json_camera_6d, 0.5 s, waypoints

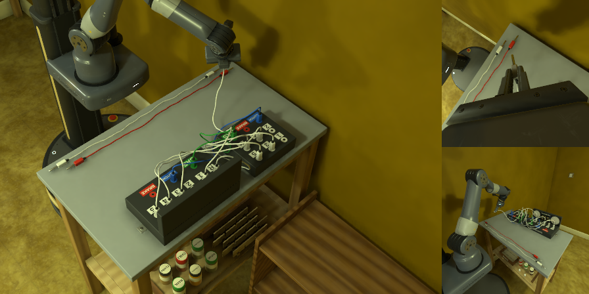R 12 -282 1821, 5 18 98, 100 -8 -4, 13. Base. Camera 2144, 2 -66 -75
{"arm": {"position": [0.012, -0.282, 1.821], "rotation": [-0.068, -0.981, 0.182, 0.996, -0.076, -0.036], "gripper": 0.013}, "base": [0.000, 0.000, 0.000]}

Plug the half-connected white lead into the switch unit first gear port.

{"arm": {"position": [0.067, -0.246, 1.756], "rotation": [-0.204, -0.828, 0.523, 0.976, -0.215, 0.041], "gripper": 0.000}, "base": [0.000, 0.000, 0.000]}
